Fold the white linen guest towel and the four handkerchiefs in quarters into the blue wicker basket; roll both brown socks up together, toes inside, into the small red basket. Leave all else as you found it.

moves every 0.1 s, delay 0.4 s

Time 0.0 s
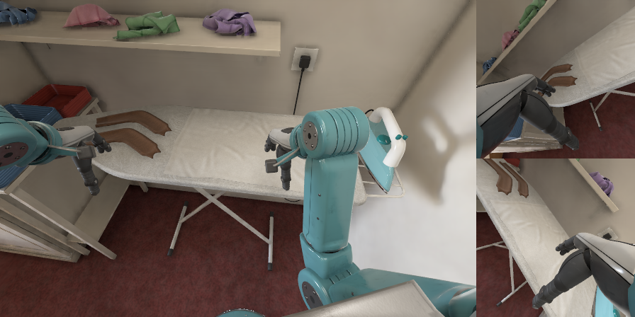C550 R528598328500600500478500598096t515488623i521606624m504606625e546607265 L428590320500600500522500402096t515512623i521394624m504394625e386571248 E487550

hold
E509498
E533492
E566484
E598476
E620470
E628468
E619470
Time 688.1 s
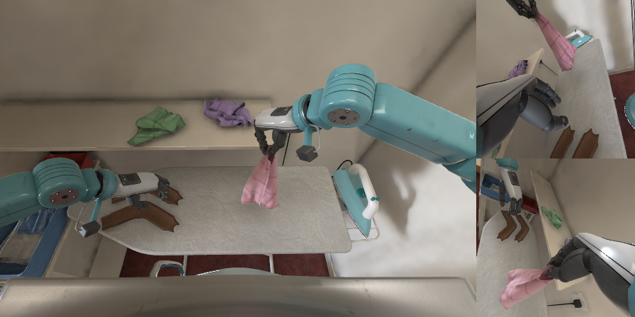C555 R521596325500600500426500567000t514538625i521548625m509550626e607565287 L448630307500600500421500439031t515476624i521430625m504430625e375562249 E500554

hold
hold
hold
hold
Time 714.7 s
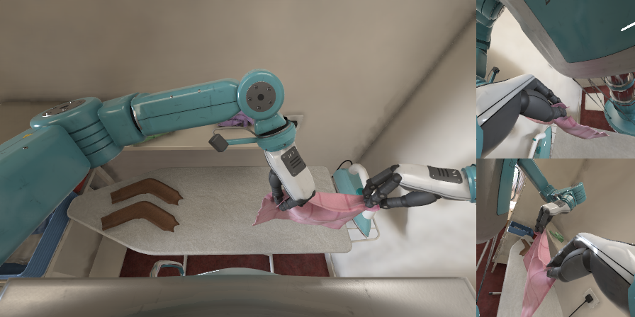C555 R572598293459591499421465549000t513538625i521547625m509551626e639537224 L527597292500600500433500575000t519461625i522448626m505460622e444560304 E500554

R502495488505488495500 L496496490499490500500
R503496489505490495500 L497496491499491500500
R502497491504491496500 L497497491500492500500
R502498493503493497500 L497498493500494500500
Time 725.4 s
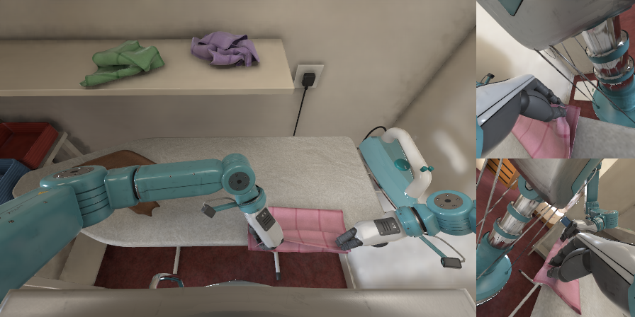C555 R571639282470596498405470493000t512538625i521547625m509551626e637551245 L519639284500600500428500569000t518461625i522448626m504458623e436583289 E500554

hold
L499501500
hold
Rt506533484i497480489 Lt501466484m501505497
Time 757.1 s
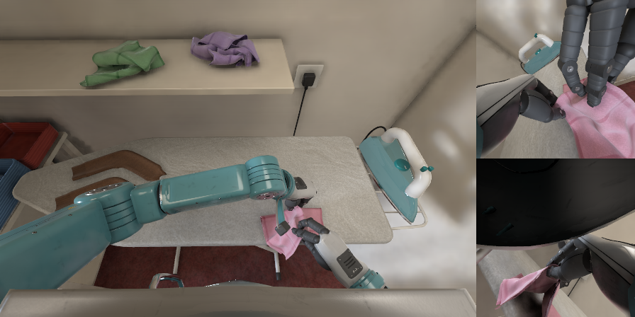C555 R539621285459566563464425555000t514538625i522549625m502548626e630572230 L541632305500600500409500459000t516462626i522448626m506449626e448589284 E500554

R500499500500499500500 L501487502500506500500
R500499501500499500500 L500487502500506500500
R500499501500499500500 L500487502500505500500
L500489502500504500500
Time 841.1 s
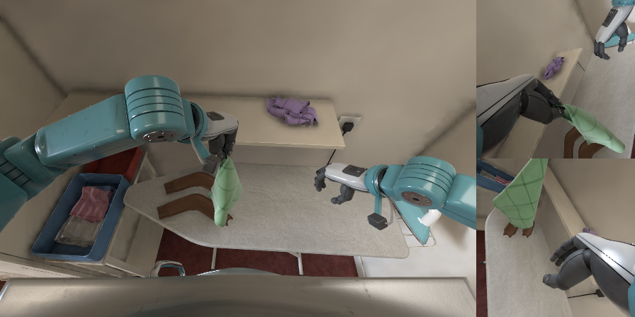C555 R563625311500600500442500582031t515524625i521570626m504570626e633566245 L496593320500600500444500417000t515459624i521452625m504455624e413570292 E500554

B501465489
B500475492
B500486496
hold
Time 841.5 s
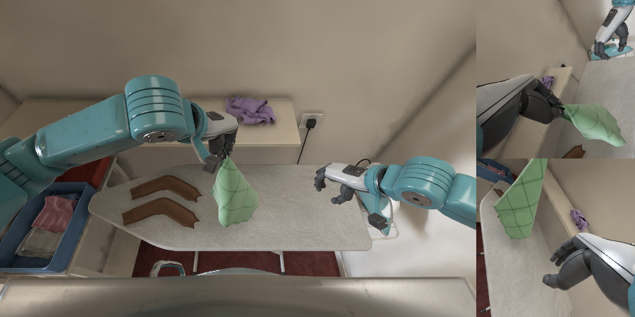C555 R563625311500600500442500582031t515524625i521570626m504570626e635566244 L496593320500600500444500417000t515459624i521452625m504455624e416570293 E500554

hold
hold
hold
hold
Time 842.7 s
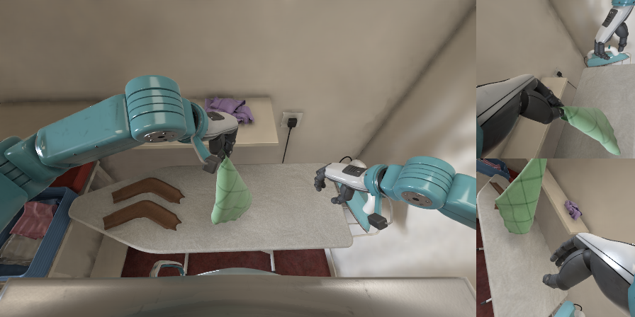C555 R563625311500600500442500582031t515524625i521570626m504570626e632566245 L496593320500600500444500417000t515459624i521452625m504455624e413570292 E500554

hold
hold
hold
hold
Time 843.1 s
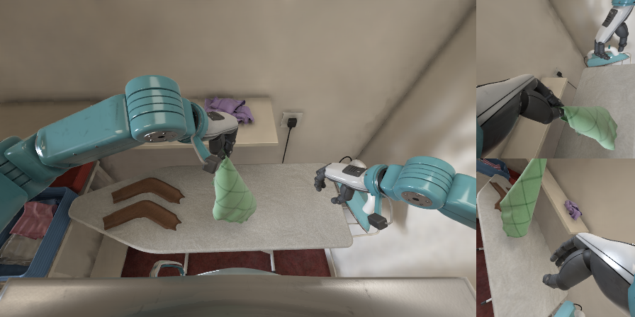C555 R563625311500600500442500582031t515524625i521570626m504570626e632566245 L496593320500600500444500417000t515459624i521452625m504455624e413570292 E500554

hold
hold
hold
hold
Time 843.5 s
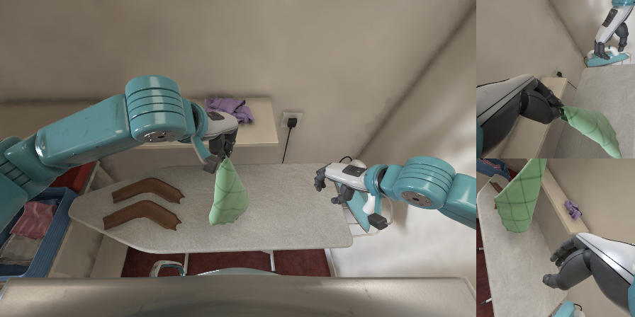C555 R563625311500600500442500582031t515524625i521570626m504570626e632566245 L496593320500600500444500417000t515459624i521452625m504455624e413570292 E500554

hold
hold
hold
hold
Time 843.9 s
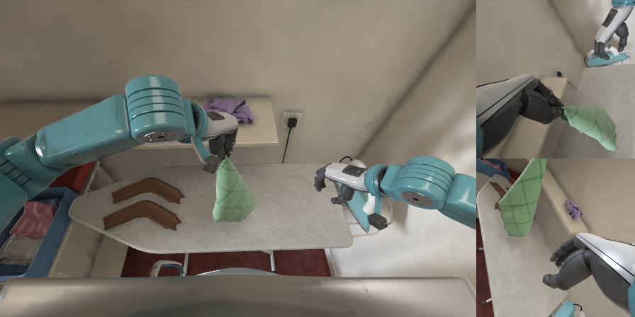C555 R563625311500600500442500582031t515524625i521570626m504570626e632566245 L496593320500600500444500417000t515459624i521452625m504455624e413570292 E500554

hold
hold
hold
hold
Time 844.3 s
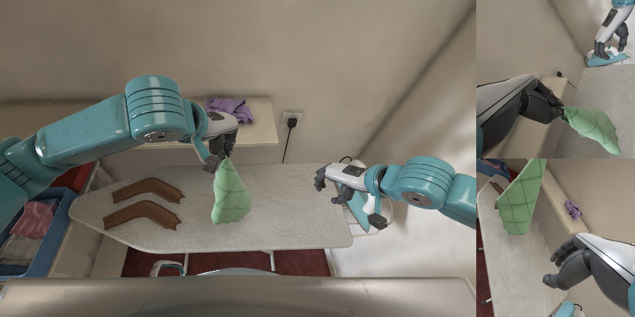C555 R563625311500600500442500582031t515524625i521570626m504570626e632566245 L496593320500600500444500417000t515459624i521452625m504455624e413570292 E500554

hold
hold
hold
hold
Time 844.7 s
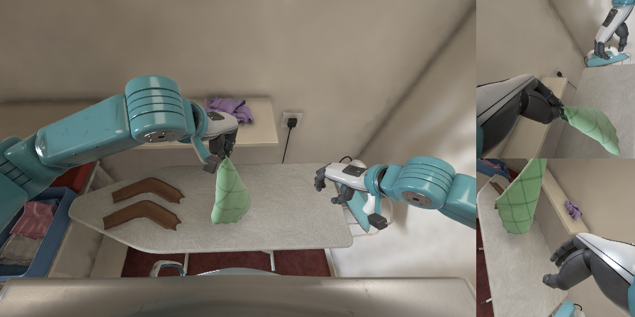C555 R563625311500600500442500582031t515524625i521570626m504570626e632566245 L496593320500600500444500417000t515459624i521452625m504455624e413570292 E500554

hold
hold
hold
hold
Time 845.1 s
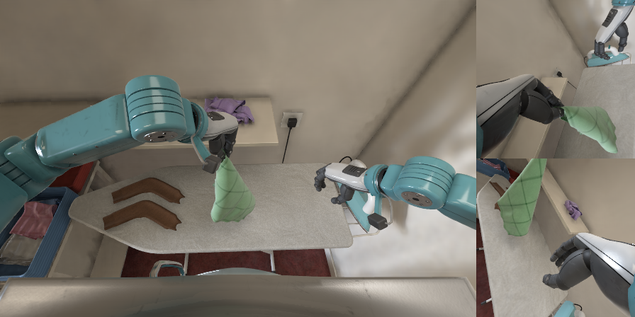C555 R563625311500600500442500582031t515524625i521570626m504570626e632566245 L496593320500600500444500417000t515459624i521452625m504455624e413570292 E500554

hold
hold
hold
hold
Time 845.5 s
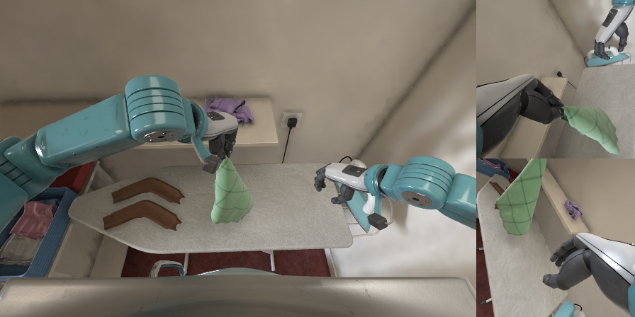C555 R563625311500600500442500582031t515524625i521570626m504570626e632566245 L496593320500600500444500417000t515459624i521452625m504455624e413570292 E500554

hold
hold
hold
hold
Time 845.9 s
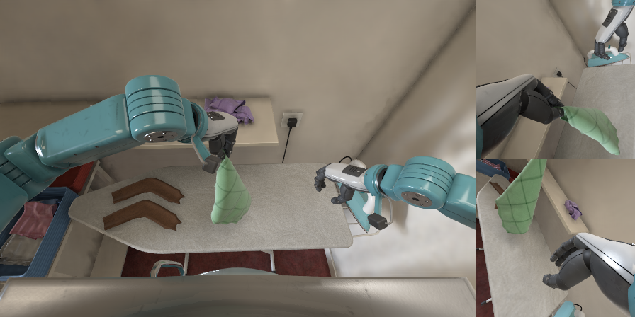C555 R563625311500600500442500582031t515524625i521570626m504570626e632566245 L496593320500600500444500417000t515459624i521452625m504455624e413570292 E500554

hold
hold
hold
R499503500502499499500t500495500i500505500m500505500 L500500501500499500500
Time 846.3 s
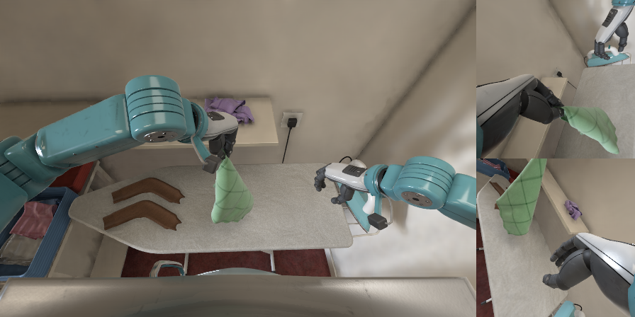C555 R563625311500600500442500582031t515524625i521570626m504570626e632566245 L496593320500600500444500417000t515459624i521452625m504455624e413570292 E500554

R498507500504498497500 L501499502500498500500
R496511500505497495500t500495500 L502498503500497500500
R495515500507497494500 L502498504500496500500
R493519500509496493500 L502498505500495500500
R492520500511495492500 L503497505500494500500
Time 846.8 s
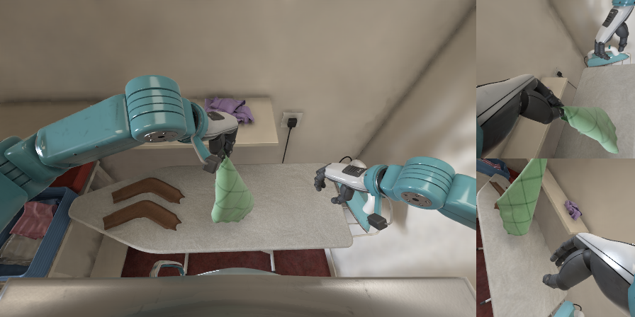C555 R563625311501600501442499581033t515523625i521571626m504571626e632566245 L496593320500600500444500417000t515459624i521452625m504455624e413570292 E500554

R492521500512495491500 L504497505500494500500
R492521500511495491500 L503498505500494501500
R491521500511494491500 L503498506500494500500
R491520501511494492500 L502498506500494500500
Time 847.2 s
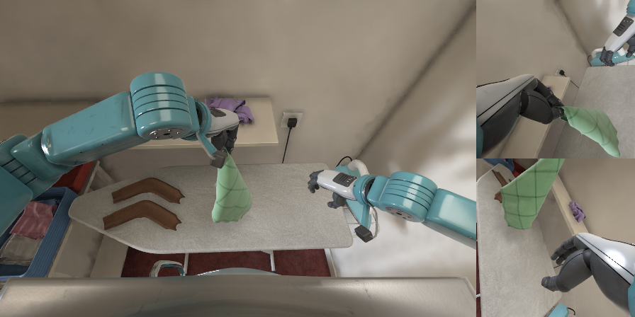C555 R561632311509599512438496578041t515519624i521575626m504575626e629572243 L497592321500600500449500414000t515459624i521452625m504455624e416570293 E500554

R491520501511495492500 L503497505500494500500
R491521500511495491500 L503497504500494500500
R491521501512495491500 L503498505500493500500
R490520501512495491500 L503498505500493500500
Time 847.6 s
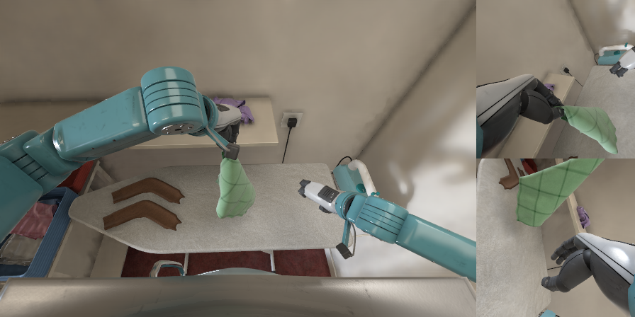C555 R558641312520593529431492572041t515519624i521575626m504575626e623582240 L498591324500600500457500410000t515459624i521452625m504455624e419569295 E500554

R490520501511495491500 L502499504500494501500
R491520501511495491500 L502499504501494501500
R491520501511494492500 L503498504501495500500
R490520502511494492500 L503498504500495500500
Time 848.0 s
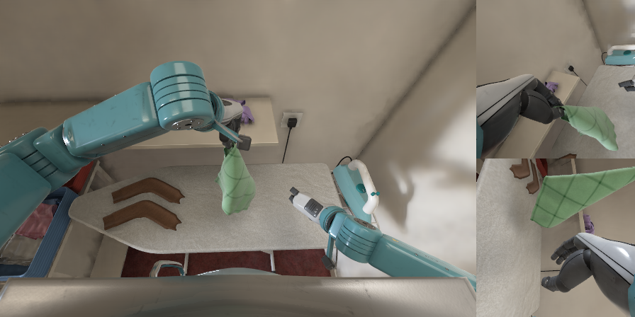C555 R554649313528584546424490564041t515519624i521575626m504575626e616590235 L500590326500600500466500406000t515459624i522452625m504456624e423569297 E500554

R491521502512495491500e475514490 L504498505500495500500
R491522502512495491500 L503498505500496500500
R490523502511495491500 L503499505500496500500
R489522502511495491500 L503499504500496500500
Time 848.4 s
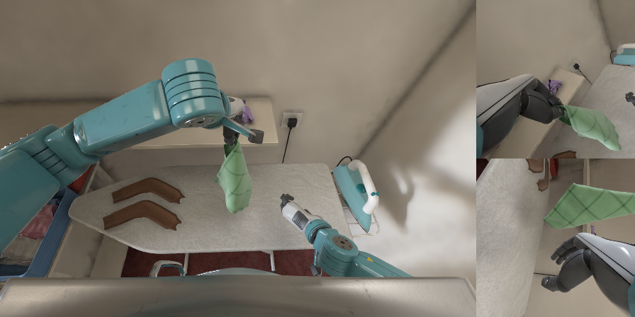C555 R550657314534571562418490556041t515519624i521575626m504575626e606598229 L501590328500600500475500403000t516459624i522451625m505456624e427569298 E500554

R489520502511494491500 L503499504500496500500
R488519503511494491500 L502499504500496500500
R487517503511495491500 L502499502500496500500
R485514503510495492500 L502499502500496500500m500505497
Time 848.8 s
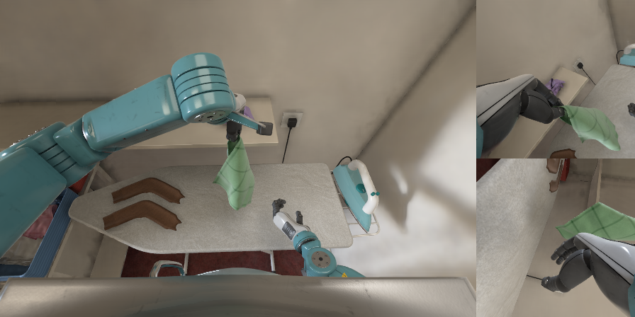C555 R546667316537554575413493548041t515519624i521575626m504575626e595604226 L502589330500600500481500402000t516459624i522451625m505457624e430568299 E500554

R482510503507496494500 L501499501500497500500
R480507504504498497500 L500500500
R476505504
R472505504
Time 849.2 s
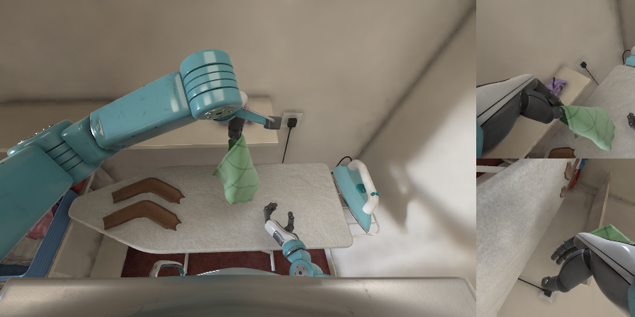C555 R541675317537535586409498540041t515519624i521575626m504575626e586607232 L503589331500600500487500401000t517458624i522450625m505458623e432568300 E500554

R472503503
R474502503
R480502502
R486501502
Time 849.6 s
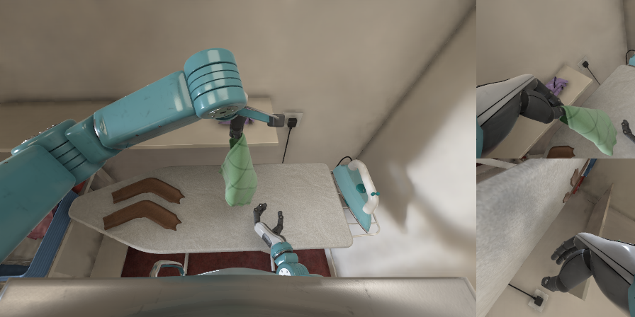C555 R534677319535526590407500537041t515519624i521575626m504575626e577609238 L503588332500600500490500400000t518459624i522450625m506459622e433568300 E500554

R492500500
hold
hold
hold
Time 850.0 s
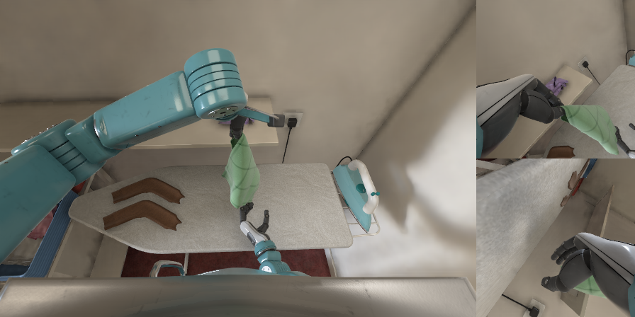C555 R521679320536526590407500537041t515519624i521575626m504575626e566610241 L503588332500600500490500401000t518459624i522450625m506459622e433568300 E500554

hold
hold
hold
hold
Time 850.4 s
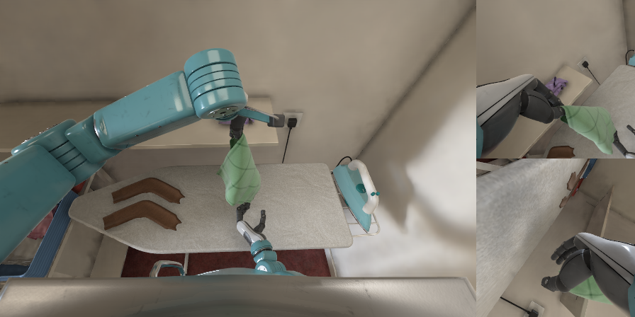C555 R519679320535527590407500537041t515519624i521575626m504575626e565610241 L503588332500600500490500401000t518459624i522450625m506459622e433568300 E500554

hold
hold
hold
hold
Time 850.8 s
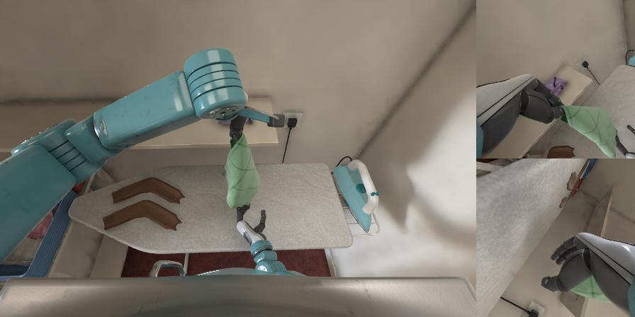C555 R519679320535527590407500537041t515519624i521575626m504575626e565610241 L503588332500600500490500401000t518459624i522450625m506459622e433568300 E500554

hold
hold
hold
hold
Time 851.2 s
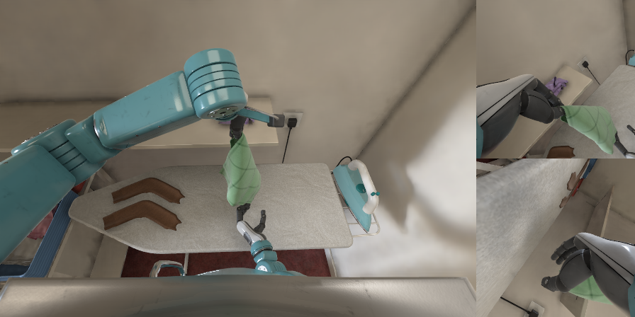C555 R519679320535527590407500537041t515519624i521575626m504575626e565610241 L503588332500600500490500401000t518459624i522450625m506459622e433568300 E500554

hold
hold
hold
hold
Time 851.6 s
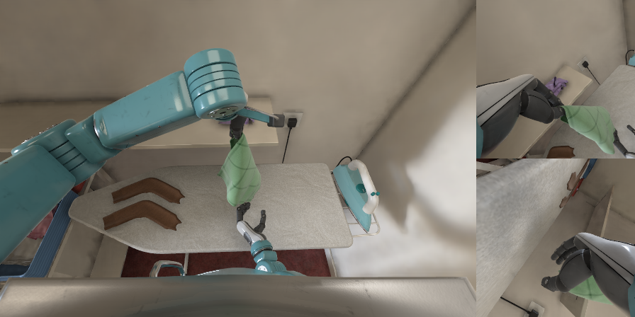C555 R519679320535527590407500537041t515519624i521575626m504575626e565610241 L503588332500600500490500401000t518459624i522450625m506459622e433568300 E500554

hold
hold
hold
hold
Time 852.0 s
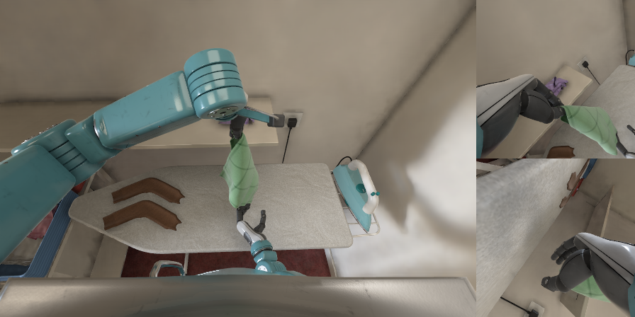C555 R519679320535527590407500537041t515519624i521575626m504575626e565610241 L503588332500600500490500401000t518459624i522450625m506459622e433568300 E500554

hold
hold
hold
hold
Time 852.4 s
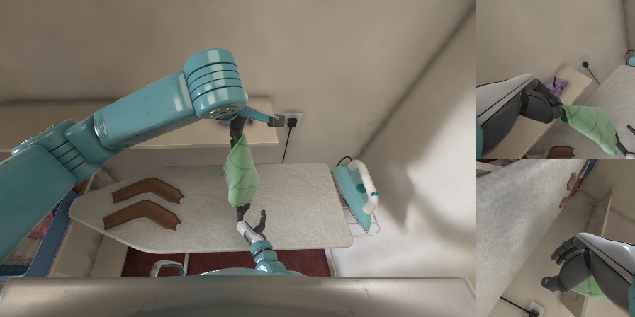C555 R519679320535527590407500537041t515519624i521575626m504575626e565610241 L503588332500600500490500401000t518459624i522450625m506459622e433568300 E500554

hold
hold
hold
hold
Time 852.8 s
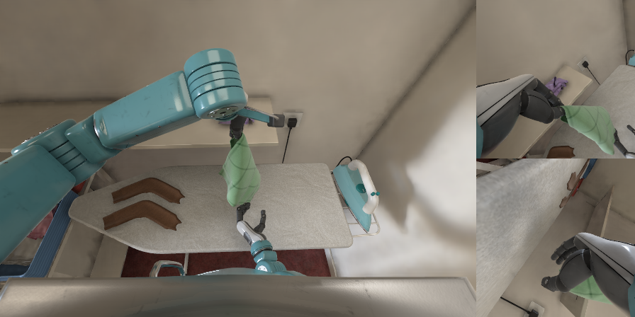C555 R519679320535527590407500537041t515519624i521575626m504575626e565610241 L503588332500600500490500401000t518459624i522450625m506459622e433568300 E500554

hold
hold
hold
hold
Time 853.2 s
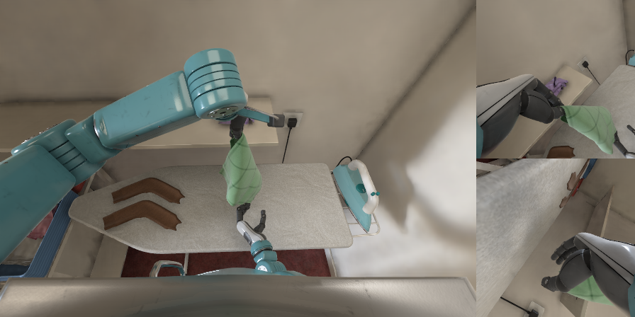C555 R519679320535527590407500537041t515519624i521575626m504575626e565610241 L503588332500600500490500401000t518459624i522450625m506459622e433568300 E500554

hold
hold
hold
hold
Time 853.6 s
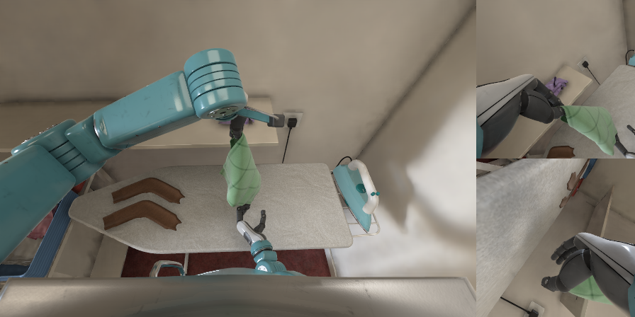C555 R519679320535527590407500537041t515519624i521575626m504575626e565610241 L503588332500600500490500401000t518459624i522450625m506459622e433568300 E500554

hold
R498500502
R496499503
R494498504
R493496505
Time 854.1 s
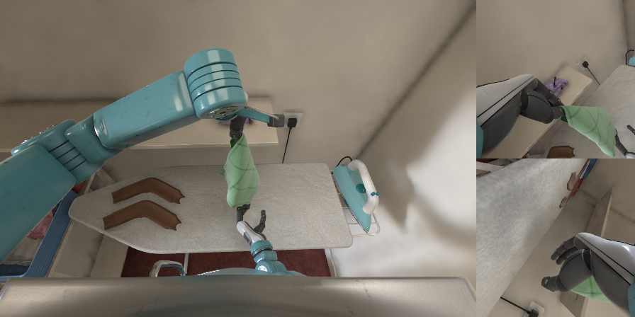C555 R519679320535527590407500537041t515519624i521575626m504575626e565610241 L503588332500600500490500401000t518459624i522450625m506459622e433568300 E500554

R493494506500499500500
R494493506
R498493506
R500492505
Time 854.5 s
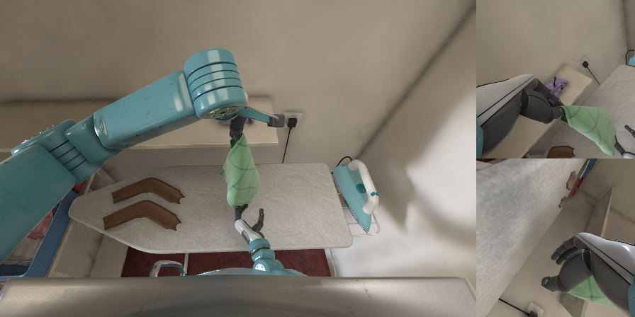C555 R517678322535527590407500537041t515519624i521575626m504575626e563610242 L503588332500600500490500401000t518459624i522450625m506459622e433568300 E500554

R501490504
R501489503
R501489502
R501490501
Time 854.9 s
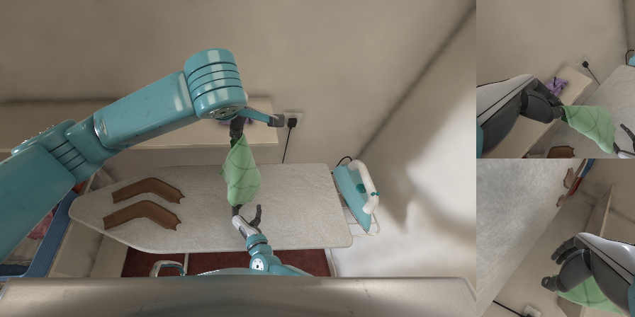C555 R515675324535527590407500536041t515519624i521575626m504575626e563610242 L503588332500600500490500401000t518459624i522450625m506459622e433568300 E500554

R502492502
R502494501
hold
hold
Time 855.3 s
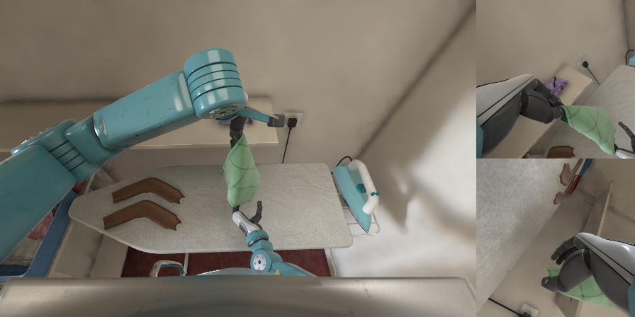C555 R515671325535527590407500536041t515519624i521575626m504575626e566610240 L503588332500600500490500401000t518459624i522450625m506459622e433568300 E500554

hold
Rt500503500i500498500m500498500
Rt500507500i500494500m500494500
hold
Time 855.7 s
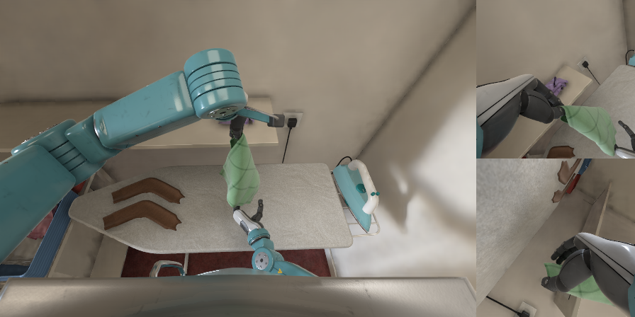C555 R516669326535527590407500536041t515519624i521575626m504575626e568610239 L503588332500600500490500401000t518459624i522450625m506459622e433568300 E500554

Rt500505500i500494500m500494500
Rt500504500i500494500m500494500
Rt500504500i500494500m500494500
Rt500504500i500494500m500494500
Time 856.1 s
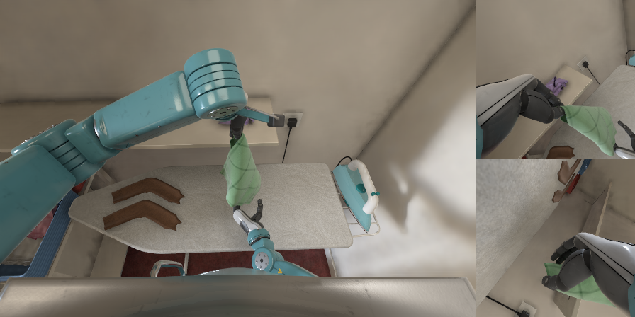C555 R516669326535527590407500536034t515522625i521571626m504572626e568610239 L503588332500600500490500401000t518459624i522450625m506459622e433568300 E500554

Rt500505500i500494500m500494500
Rt500505500i500494500m500494500
Rt500505500i500494500m500494500
Rt500505500i500494500m500494500
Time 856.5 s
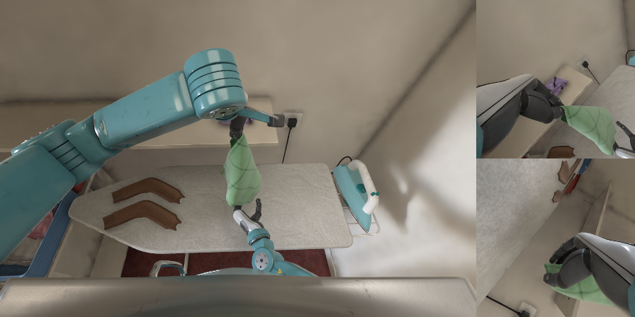C555 R516669326535527590407500536022t515528625i521564626m504564626e568610239 L503588332500600500490500401000t518459624i522450625m506459622e433568300 E500554

Rt500505500i500494500m500494500
Rt500505500i500494500m500494500
Rt500505499
Rt500505500i500497499
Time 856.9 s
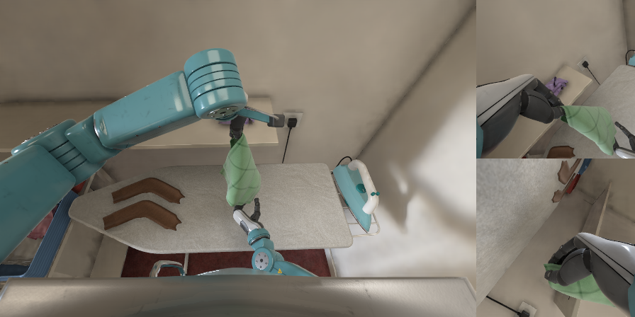C555 R516669326535527590407500536011t515532625i521558626m504558626e568610239 L503588332500600500490500401000t518459624i522450625m506459622e433568300 E500554

Rt500505500i500494498m500495499
Rt500505500
Rt500508499
Rt501511496i499493497m500496498
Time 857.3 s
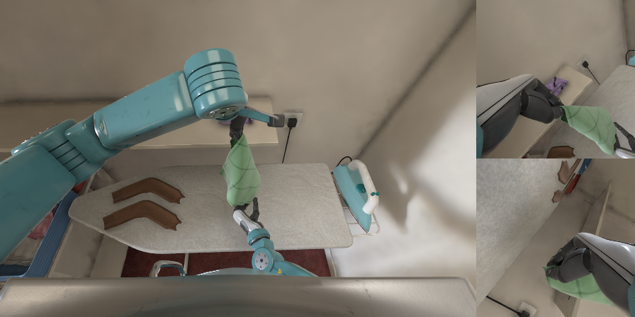C555 R516669326535527590407500536000t515538625i521552626m504551626e568610239 L503588332500600500490500401000t518459624i522450625m506459622e433568300 E500554

Rt502523491i498486494m501492496
Rt504533484i497479490m501488493
Rt504534483i496479489
Ri495481490
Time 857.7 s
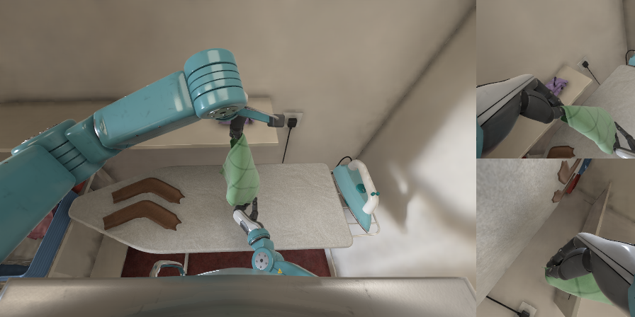C555 R516669326535527590407500536000t515539626i522551626m504549626e568610239 L503588332500600500490500401000t518459624i522450625m506459622e433568300 E500554

Ri497480490
hold
hold
hold
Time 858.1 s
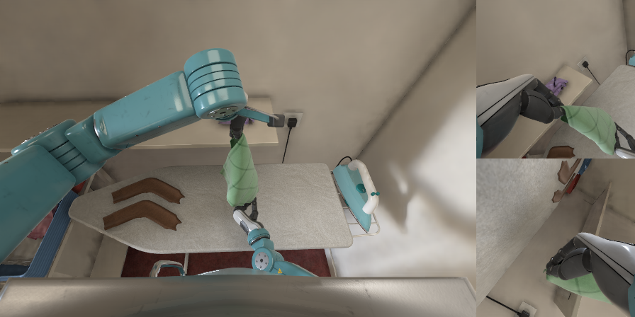C555 R516669326535527590407500536000t515541625i522548625m507549626e568610239 L503588332500600500490500401000t518459624i522450625m506459622e433568300 E500554

hold
hold
hold
hold
